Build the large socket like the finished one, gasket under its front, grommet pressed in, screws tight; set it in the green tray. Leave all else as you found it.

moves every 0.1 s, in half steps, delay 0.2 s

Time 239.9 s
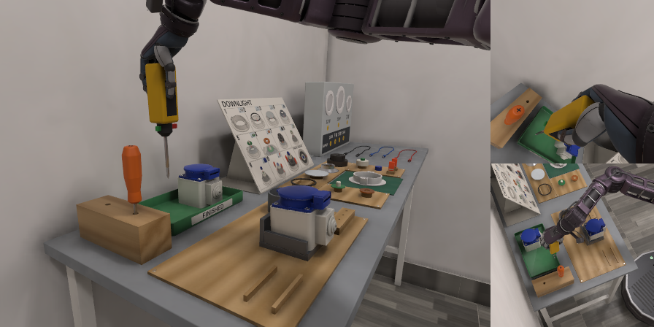C513 R455499398503600505421499561038t512514604i517563605m503565605r489565602l477560592e540467378

R407518478
R416518478
R430516481
R459508488
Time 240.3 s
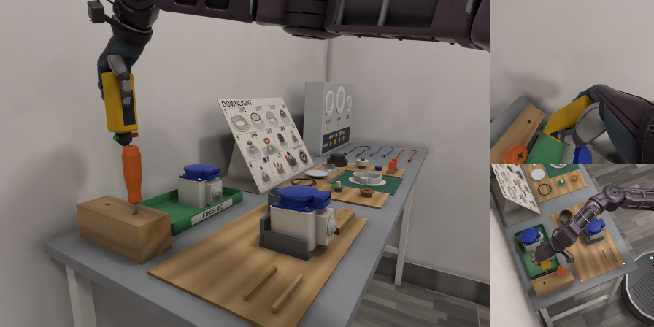C513 R437504394503600505422499562038t512514604i517563605m503565605r489565602l477560592e521469367

R485500494
hold
hold
hold
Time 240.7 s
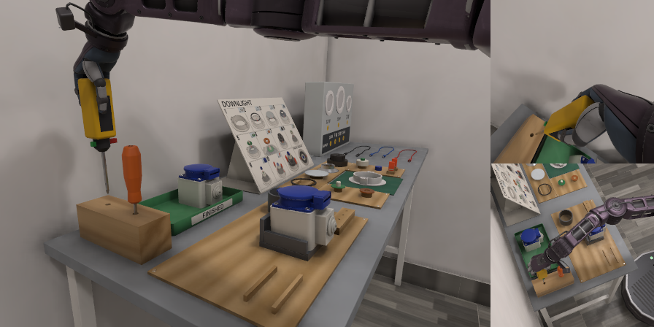C513 R431505393502600505422499562038t512514604i517563605m503565605r489565602l477560592e514470361

hold
Rt498521495r501497500
hold
R506494496
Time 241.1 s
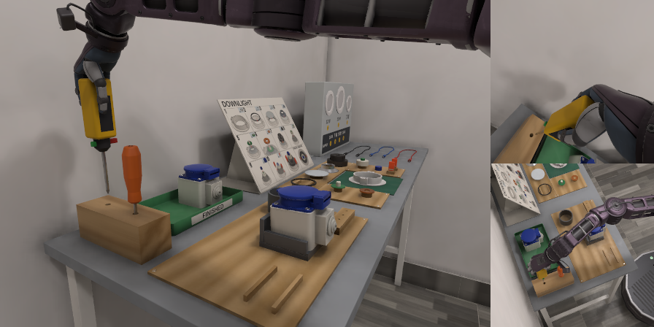C513 R431505393502600505422499562038t512514604i517563605m503565605r489565602l477560592e514470361

hold
hold
R503496497
hold
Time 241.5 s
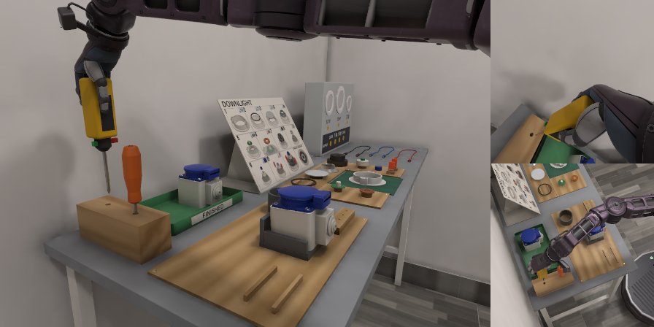C513 R431505393502600505422499562038t511514604i517563605m503566605r489566603l477560592e515470362

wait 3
Rt501521495
hold
hold
R501512496497500501500
R501526498497500503500
R501526498
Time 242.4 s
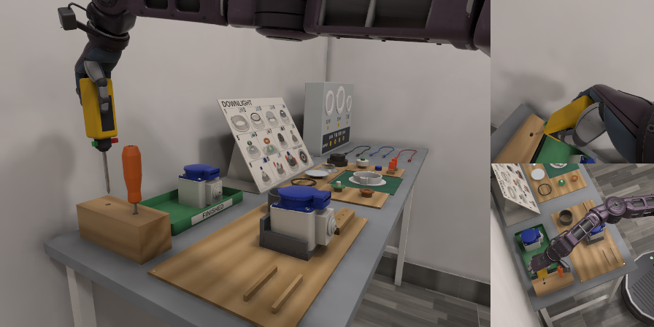C513 R431505393502600505422499562038t512514604i517563605m503565605r489565603l477560592e515470362

R501516498499502502500
R502510494
R502508494500500500500
R501504496
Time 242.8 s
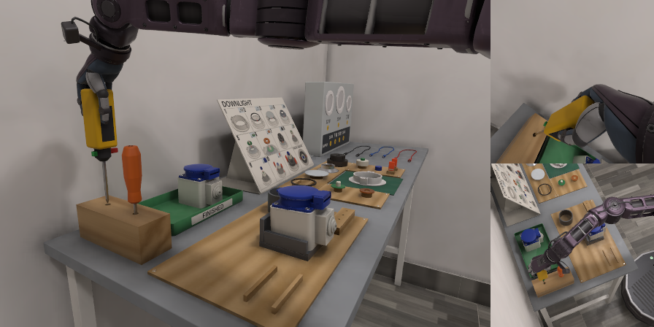C513 R431511393501600503422499563038t512514604i517563605m503565605r489565603l477560592e515473363

hold
hold
hold
R501522496
